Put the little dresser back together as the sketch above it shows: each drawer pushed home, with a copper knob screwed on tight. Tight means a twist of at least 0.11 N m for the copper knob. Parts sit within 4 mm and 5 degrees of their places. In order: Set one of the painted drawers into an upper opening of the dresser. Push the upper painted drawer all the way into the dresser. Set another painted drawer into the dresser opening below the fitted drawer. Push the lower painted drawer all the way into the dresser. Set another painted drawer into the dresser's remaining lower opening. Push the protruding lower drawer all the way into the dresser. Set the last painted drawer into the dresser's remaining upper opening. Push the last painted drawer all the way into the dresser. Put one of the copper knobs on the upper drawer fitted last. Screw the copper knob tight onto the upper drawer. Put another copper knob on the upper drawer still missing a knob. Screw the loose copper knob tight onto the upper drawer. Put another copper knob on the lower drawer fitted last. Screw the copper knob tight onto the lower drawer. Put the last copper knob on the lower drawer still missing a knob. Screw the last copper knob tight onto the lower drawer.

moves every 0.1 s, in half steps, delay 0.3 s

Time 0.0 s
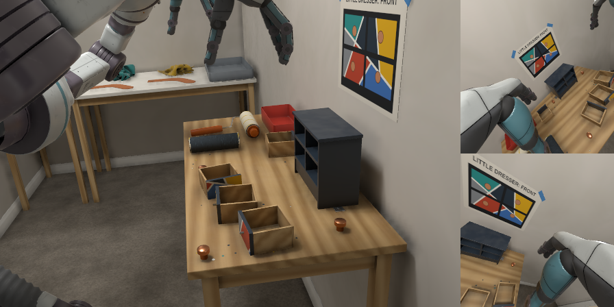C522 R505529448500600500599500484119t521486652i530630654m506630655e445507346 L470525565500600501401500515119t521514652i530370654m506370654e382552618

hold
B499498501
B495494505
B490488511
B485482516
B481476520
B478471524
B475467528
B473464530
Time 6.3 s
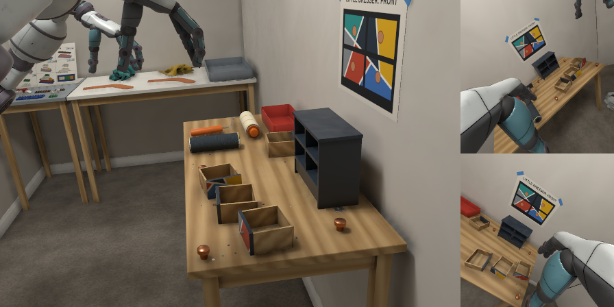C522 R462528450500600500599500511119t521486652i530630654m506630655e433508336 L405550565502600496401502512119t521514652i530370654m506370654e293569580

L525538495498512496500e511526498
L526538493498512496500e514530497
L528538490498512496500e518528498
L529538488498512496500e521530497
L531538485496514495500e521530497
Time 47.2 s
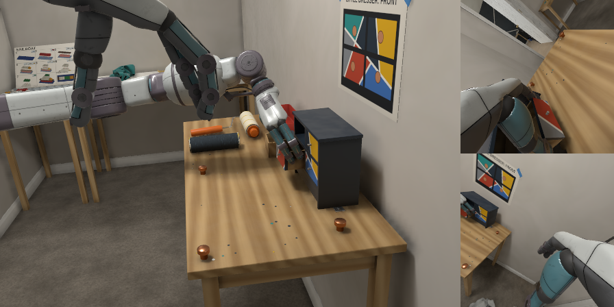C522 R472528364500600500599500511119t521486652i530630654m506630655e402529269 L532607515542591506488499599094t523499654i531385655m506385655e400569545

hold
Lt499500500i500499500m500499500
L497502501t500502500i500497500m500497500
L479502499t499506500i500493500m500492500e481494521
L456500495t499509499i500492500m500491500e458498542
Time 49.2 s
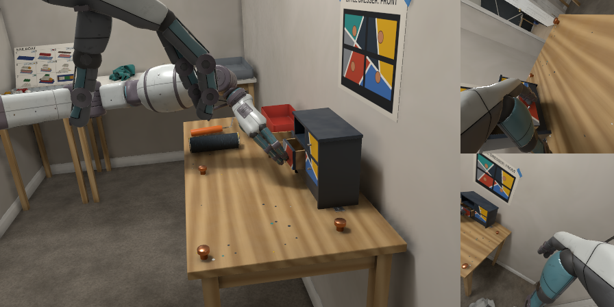C522 R472528364500600500599499511119t521486652i530630654m506630655e402529269 L523612526555582516473500596114t521509653i530375655m511374654e378574562

L530508505m493501501e519496486
L520506506m493501501
Lm492500501
hold
Lm491500501
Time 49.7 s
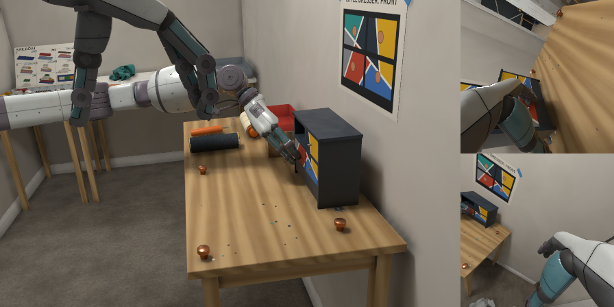C522 R472528364501600500599499511119t521486652i530630654m506630655e402529269 L530612527555582515474500596114t521509653i530375655m509375654e386574556

hold
Lm490500501
L512504503t500497500i500502500m493502501
L493504500t500493500i500506500m496506500
L471502497500490500500t500490500i500508500m497509500
L446496503493484503500t500490500i500510500m499512500
L429488511486478507500t500489500i500510500m501511500e431488548
L442480531479470510500t500489500i500511500m500511500e438484541
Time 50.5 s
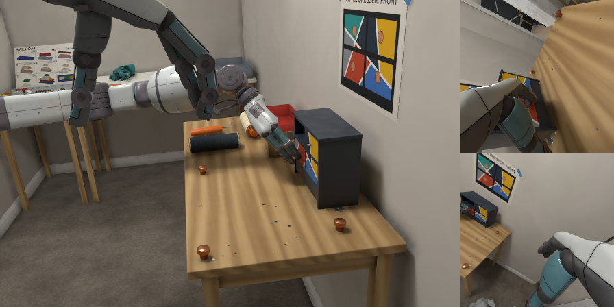C522 R472528364500600500599500511119t521486652i530630654m506630655e402529269 L529612527555582515474500597108t521506653i530378655m507377655e386574557

L464476544473464511500t500489500i500511500m500511500e458484528
L485478552472462513500t500489500i500511500m500511500
L496478557474462514500t500489500i500511500m500511500
L502476563477460514500t500490500i500511500m500511500
L504474563479460515500t500491500i500511500m500511500
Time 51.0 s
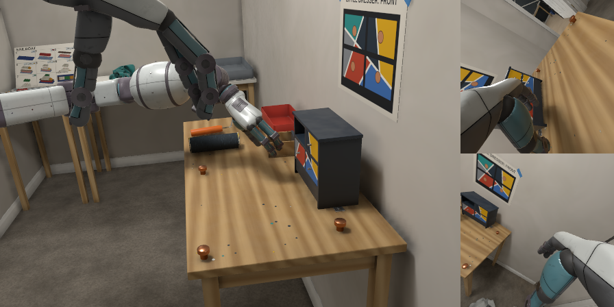C522 R472528364500600501599499511119t521486652i530630654m506630655e402529269 L516609532547587515453510588074t521489653i530394655m506395654e371572567

L507476562480460516500t500491500i500511500m500505500
L510480561483460515500t500492500i500505500m500505500e507478497
L513482564484458513500t500498500i500504500m500504500e512476496
L513484564485456516500t500497500e517476492
L513488564487456516500t500496499i500505499m500502499e524480489
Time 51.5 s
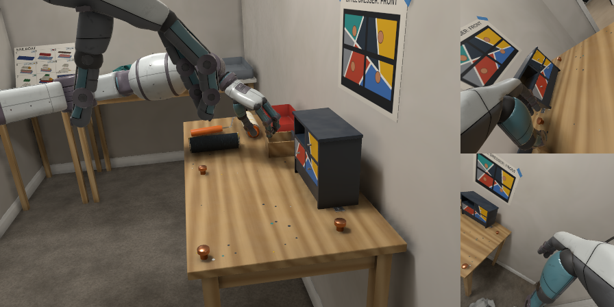C522 R472528364500600500599500511119t521486652i530630654m506630655e402529269 L515603548530595509424518562043t521475653i530411655m506411654e370568568

L514494562489458517500t500499500i500501500m500501500e526476486
L517502559490458515500t500499500i500499500e530480484
L517508554492460516500
L515522543495464516500
L511532531497472512500
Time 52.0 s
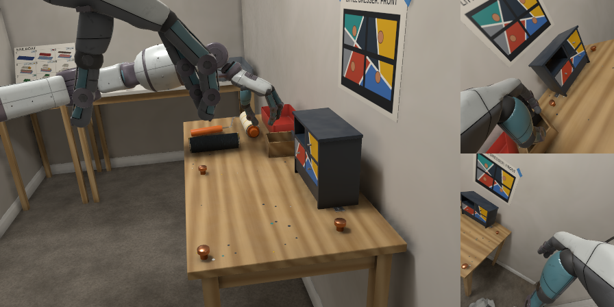C522 R472528364500600500599500511119t521486652i530630654m506630655e402529269 L518600564513599504404511527032t521469653i530417654m506415654e375562565

L506536516500482507500
L502532508502490504500
L501520503
hold
L501500498
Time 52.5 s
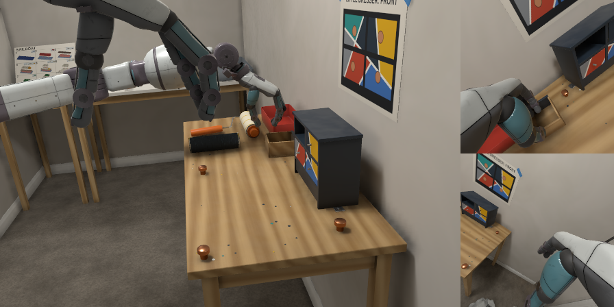C522 R472529364500600500599500511119t521486652i530630654m506630655e402529269 L521606574501600500400501498033t521469653i530415655m506415654e382561561

hold
hold
hold
L501520498
L502540497
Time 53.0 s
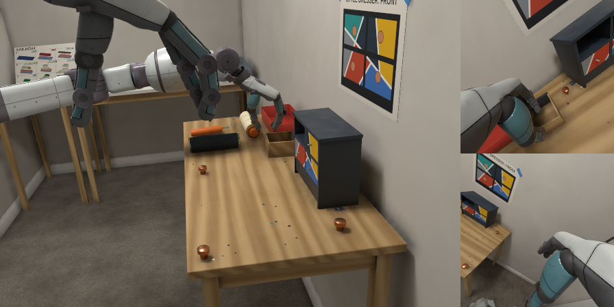C522 R472529364500600500599500511119t521486652i530630654m506630655e402529269 L521608574500600501400500496033t521469653i530415655m506415654e383562560

L501552498
L502548501
L500542500e500512500
L500534500498500499500e500508500
L500520500
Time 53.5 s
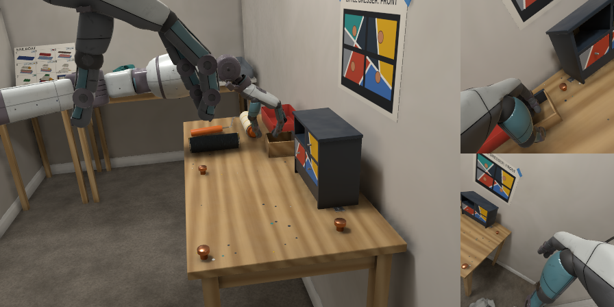C522 R472529364500600500599500511119t521486652i530630654m506630655e402529269 L521616574500600501400500496033t521469653i530415655m506415654e383565560

hold
hold
hold
Lt500497500i500504500m500503500
Lt500496500i500505500m500505500
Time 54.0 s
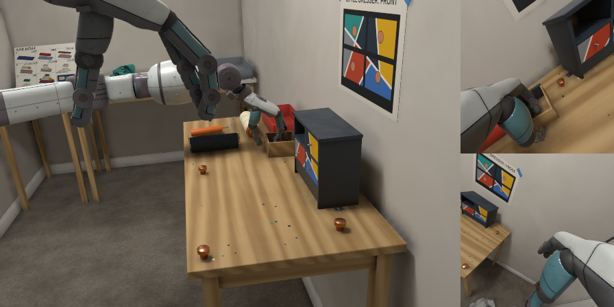C522 R472529364500600500599500511119t521486652i530630654m506630655e402529269 L521622574500600500400500496033t521469653i530415655m506415654e383567560

Lt500496500i500505500m500505500
L500500500500502500500t500496500i500505500m500505500
Lt500497500i500505500m500505500
Lt500497500i500505500m500505500
Lt500497500i500506500m500505500
Lt500496500i500506500m500505500
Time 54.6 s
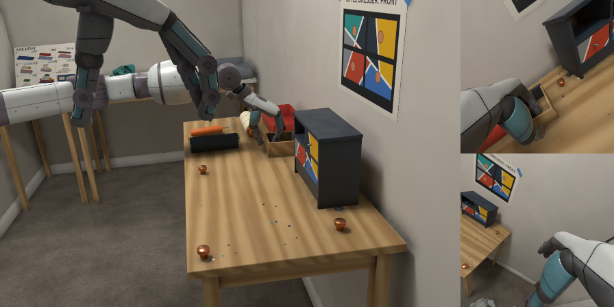C522 R472529364500600500599500511119t521486652i530630654m506630655e402529269 L521622574500600500400500497022t522464653i530421655m506421655e383567560

Lt500496500i500506500m500505500
Lt500496500i500506500m500505500
L500498500t500496500i500506500m500505500
L500496500t499496500i500505500m500505500
L500492500t499496500m500504500
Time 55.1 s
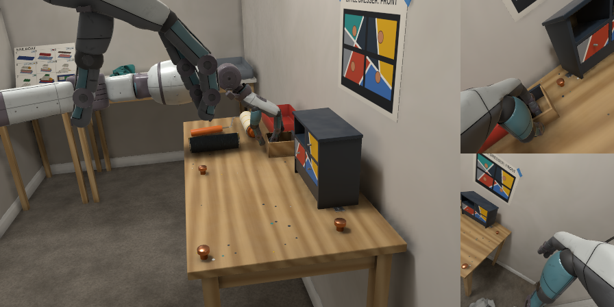C522 R472529364500600500599500511119t521486652i530630654m506630655e402529269 L521622574500600500400500497009t522459653i530430655m506429655e383567560

L498488499500502500500t500495499i500505498m500502499
L495474497500508500500t502483494i499513495m500505497
L488460490500516500500t503472489i499520491m501509495
L475454479500530500500t504469487i499522490m501510495
L462460470500544500500t504469487i498523489m501512494
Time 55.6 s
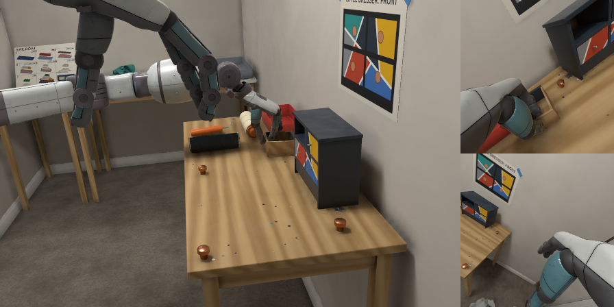C522 R472529364500600500599500511119t521486652i530630654m506630655e402529269 L521620574500600500400500498001t521456653i530434655m506434655e383567560

L454474465499552502500
L450488460499556502500e482502512
L448500459499556502500e483504511
L448506459499556502500e486508507
L451516461499554502500e493514503
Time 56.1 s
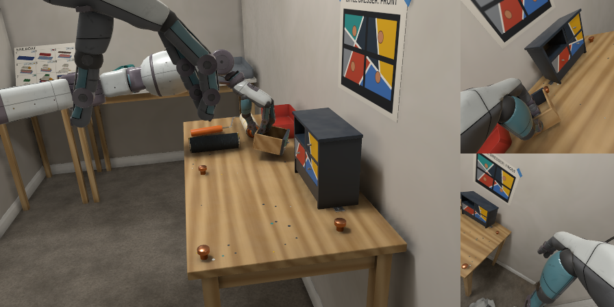C522 R472528364500600500599500511119t521486652i530630654m506630655e402529269 L513611567500600501405500532000t521454653i528435655m506434655e378566563

L456528464499550502500e500518500
L467538474496542502500e501520496
L476544482496532502500
L487542491499520502500
L494532494
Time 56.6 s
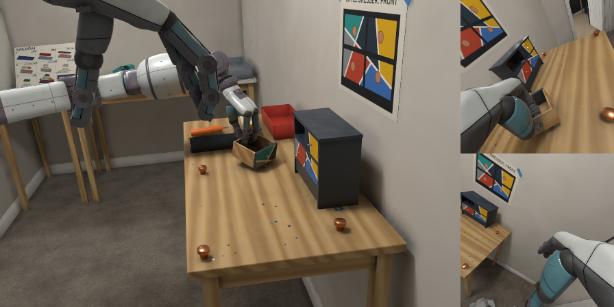C522 R472529364500600500599500511119t521486652i530630654m506630655e402529269 L501615557501600501430500572000t521454653i528435655m506434655e374568565

L498520499499502502500
hold
L500506500
hold
hold
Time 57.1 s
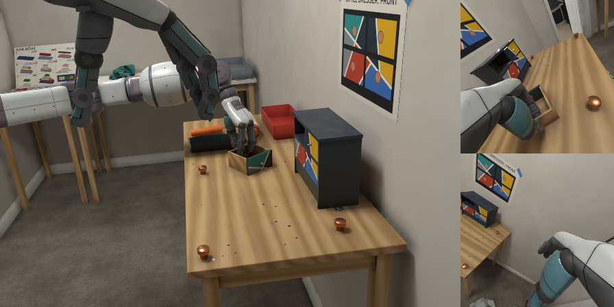C522 R472528364500600500599500511119t521486652i530630654m506630655e402529269 L498622555500600500439500580000t521454653i528436654m506435654e375572564

Lt504476491i501517493m500507496
Lt501492498i501506498m500503499
L500506500502502501500t500501500i499500500m500499500
Li499499500
L500506500m500499500
Lt500500499i500499500m500499500
Lt500502500i499497500m500497500
L500498500t500506500i499488501m500490500
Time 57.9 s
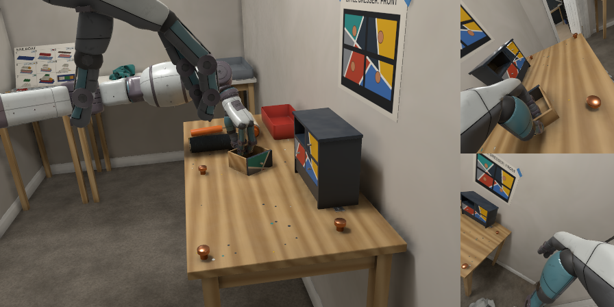C522 R472529364500600500599500511119t521486652i530630654m506630655e402529269 L498622555499600500440500580003t521457653i528434655m506434654e376572564

L500494500t501509500i501486499m500488500
L500488500t501510500i502487499m500487500
L500476500t501511500i502490499m500489500
L500458500500498500500t500511500i501490500m500489500
L500434500500496500500t500511500i501489500m500489500
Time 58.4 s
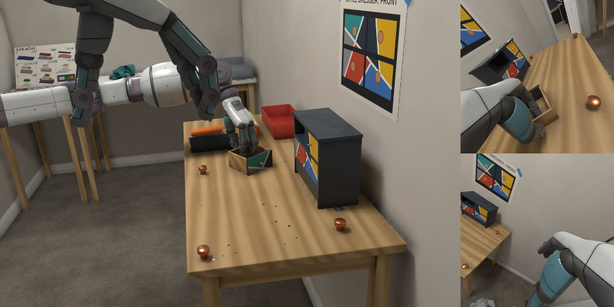C522 R472529364500600500599500511119t521486652i530630654m506630655e402529269 L498622555499600500440499580020t521464653i528422655m506423654e376572564

L501420498502492501500t500511500i500489500m500489500e499464504
L505430492505476503500t500511500i500489500m500489500e492462509
L510452488508460505500t500512500i500489500m500489500e485466512
L513470484513452506500t500512500i500489500m500488500
L513478484514450504500t500512500i500489500m500488500
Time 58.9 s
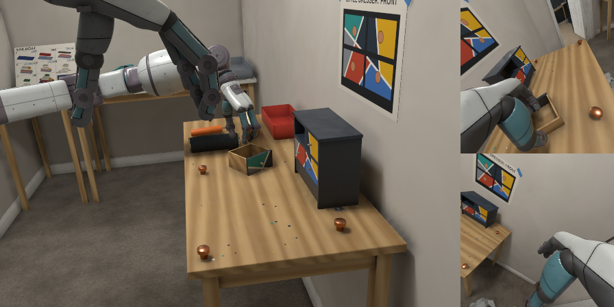C522 R472529364500600500599500511119t521486652i530630654m506630655e402529269 L498607555499600501436498577053t521480653i530406654m506406654e376567565

L515484481514450504500t500512500i500489500m500489500
L515488481515452503500t500511500i500489500m500489500
L516490479516452501500t500511500i500489500m500489500
L516494482516452501500t500511499i500491500m500489500
L516496482517452499500i500493500m500492500
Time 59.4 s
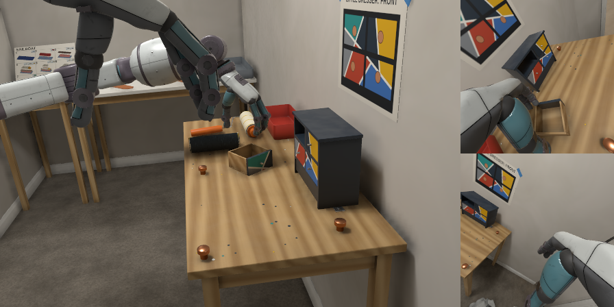C522 R472529364500600500599500511119t521486652i530630654m506630655e402529269 L501600551491599510410488542089t521498653i530388654m506388654e373560567

L515498481517452499500t500503500i500495500m500495500e527480484
L516500479518452498500e532480480
L516502479520452499500t500499501e538484475
L515506481521452497500e543490471
L515508481522454495500e548492467
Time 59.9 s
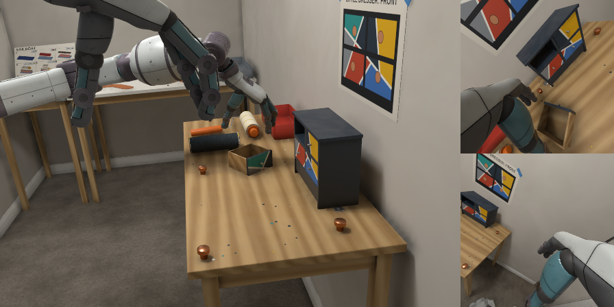C522 R472528364500600500599500511119t521486652i530630654m506630655e402529269 L505599547484597519401485498115t521511653i530375654m506375654e377556564

L515512481522454495500e551494462
L514518483521456497500e551498459
L512520486519462496500
L507526490517470497500
L503530495511482498500
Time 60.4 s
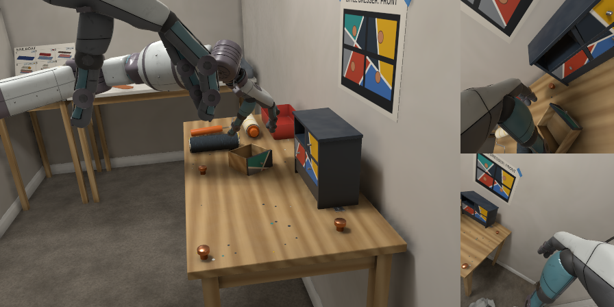C522 R472529364500600500599500511119t521486652i530630654m506630655e402529269 L509601543478593528411493455114t521509653i530375654m506375654e388553557

L501530498507490500500
L500520500
hold
hold
hold
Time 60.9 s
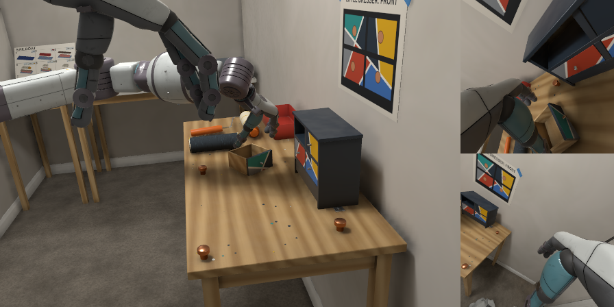C522 R472529364500600500599500511119t521486652i530630654m506630655e402529269 L510607541474591533422501438114t521509653i530375654m506375654e395555550

L500516500
L501532498
L501544498
L503544499e501514498
L502544501e501512498
L500538500
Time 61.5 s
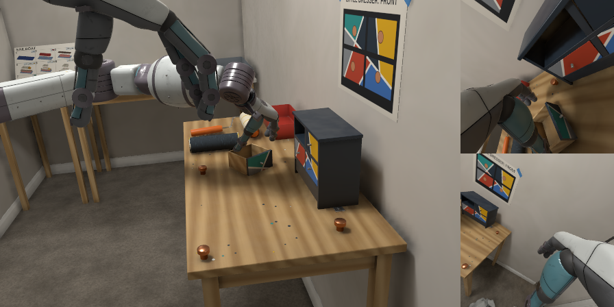C522 R472528364500600500599500511119t521486652i530630654m506630655e402529269 L510610541474591533422500438114t521509653i530375654m506375654e396557550

L500534500
L500526500
L500516500
hold
hold
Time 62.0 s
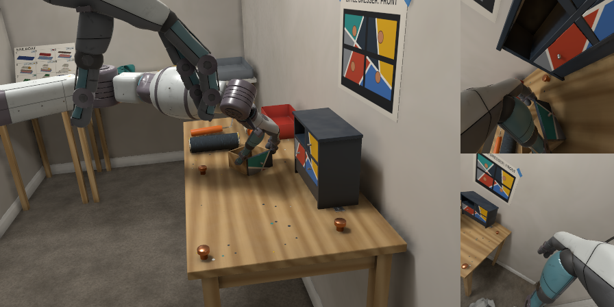C522 R472529364500600500599500511119t521486652i530630654m506630655e402529269 L510621541474591533422500438114t521509653i530375654m506375654e396561549

Lt501499500
hold
hold
Lt500500501m500504500
L500500500500502500500m500507500
Lm500510500
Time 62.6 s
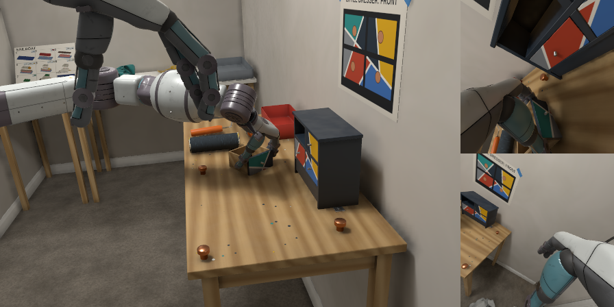C522 R472529364500600500599500511119t521486652i530630654m506630655e402529269 L510623541474591533422501438115t521510653i530374654m506375654e396562549

Lm500511500
Lt500493502i500506501m500501500
Lt500479504i500514503m500502500
Lt501466504i500521503m500506500
Lt501466504i499521503m500511500
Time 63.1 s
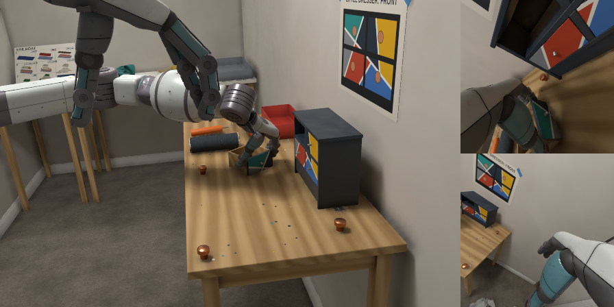C522 R472529364500600500599500511119t521486652i530630654m506630655e402529269 L510623541474591534421500438111t521511653i530374654m506384654e396562549

Lt502468502i499522502m500512499
L502498501t501472502m500513500
L500494500
L498488499500502500500
L498470496496510499500
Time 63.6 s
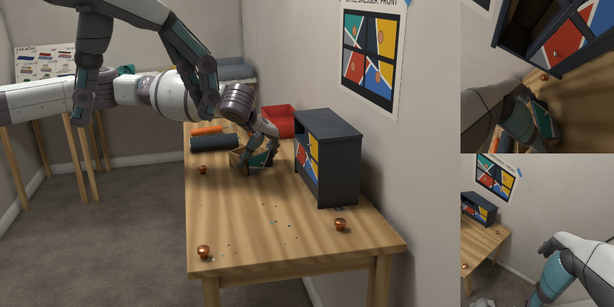C522 R472529364500600500599500511119t521486652i530630654m506630655e402529269 L510623541474591533421500438099t521501655i529380655m506383655e396562549

L495454492491522499500
L491442485487538498500e459474538
L485442476484552499500e443476547
L484444470484558499500e442482545
L485452469485560497500t499473502i500518502e441490543
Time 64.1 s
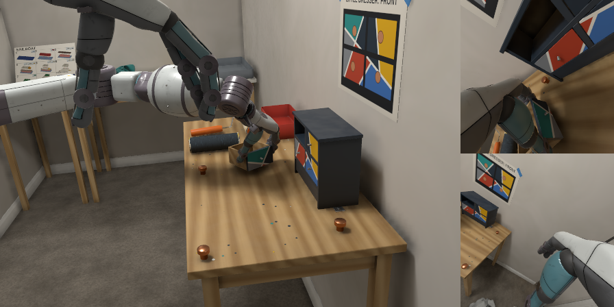C522 R472529364500600500599500511119t521486652i530630654m506630655e402529269 L510617540477592533417499445097t522501655i529382655m506384655e393560552

L485460469486562496500e447496537
L486462467486562496500e450498532
L486464467489562495500e456500526
L489468466492562495500e465502520
L490470467494562494500
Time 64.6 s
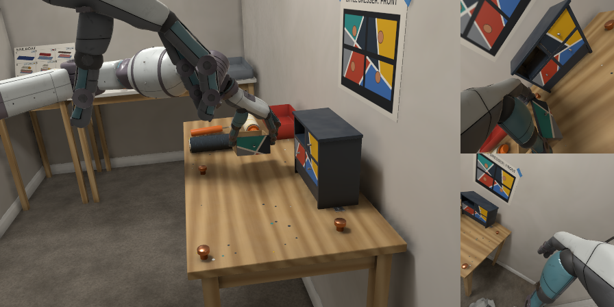C522 R472529364500600501599500511119t521486652i530630654m506630655e402529269 L507604532494595529400496493097t521501655i529382655m506384655e379556563

L491472466497562493500
L493476467500562493500
L495478468500562493500
L496480469503562492500e504506498
L501482469507562490500e514506493
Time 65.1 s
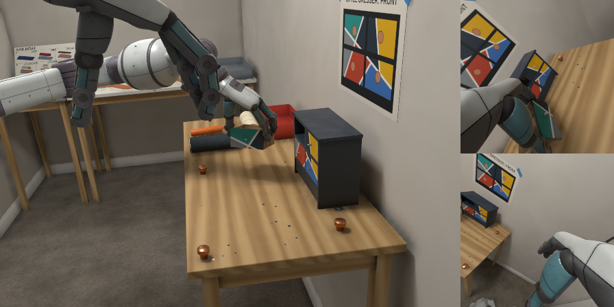C522 R472529364500600500599500511119t521486652i530630654m506630655e402529269 L505596524513597522412501547097t521501655i529382655m506384655e371556568

L508484469509562489500e523508486
L515490474509558489500e538510479
L525496480508550491500e537510476
L529502488508540491500e544508474
L532506495506526494500
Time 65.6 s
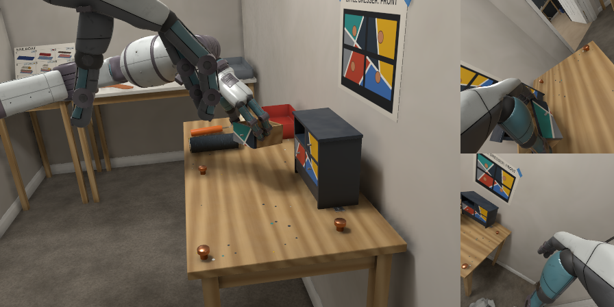C522 R472529364500600500599500511119t521486652i530630654m506630655e402529269 L505591515532594515450503587097t521501655i529382655m506384655e373559566

L530508498504514498500
L519506500503504499500
L507500500
hold
hold
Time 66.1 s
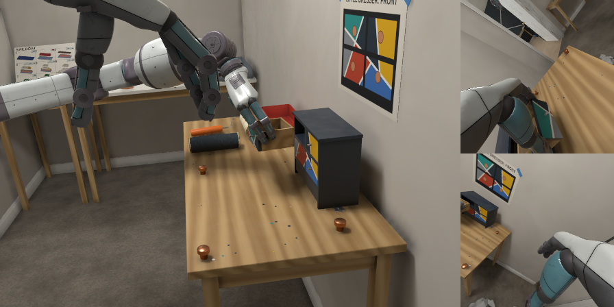C522 R472529364500600500599500511119t521486652i530630654m506630655e402529269 L513591512541591508480500598097t521501655i529382655m506384655e383561560

Lt499474502
hold
hold
L507498500
L515498503500502500500
L521498501
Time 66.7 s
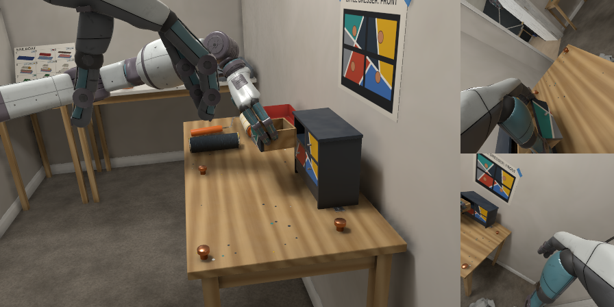C522 R472529364500600500599500511119t521486652i530630654m506630655e402529269 L514591512541591509480499598097t521501655i529383656m506384655e383561560

L522498503
L521496501
L518498502
L513498499
L506500494
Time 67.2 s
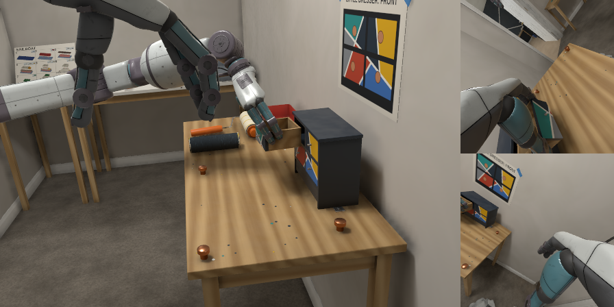C522 R472529364500600500599500511119t521486652i530630654m506630655e402529269 L518591513541591509481500598097t521501655i529383656m506384655e387561557

L504498498500506500500
L504500505500510500500
L506500509500512500500
L511500509501512498500
L514500507e515490488
